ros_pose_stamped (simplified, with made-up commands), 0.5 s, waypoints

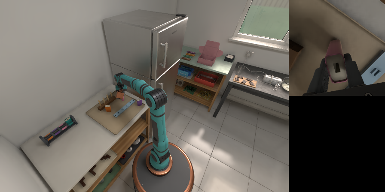R 703 -18 870, 0 0 -100, -45 -89 0, 27. Base. Camera -299 444 1835, 59 -45 -67, -60 -80 0
pose: {position: {x: 0.7035, y: -0.0179, z: 0.8695}, orientation: {x: -0.973, y: 0.232, z: 0.000, w: 0.001}}
gripper: {position: 0.0267}
base: {forward: 0.0000, left: 0.0000, turn_left: 0.000}

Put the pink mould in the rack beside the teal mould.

pose: {position: {x: 0.7037, y: -0.0112, z: 0.9215}, orientation: {x: -0.972, y: 0.237, z: 0.001, w: 0.000}}
gripper: {position: 0.0237}
base: {forward: -0.0001, left: -0.0002, turn_left: 0.000}
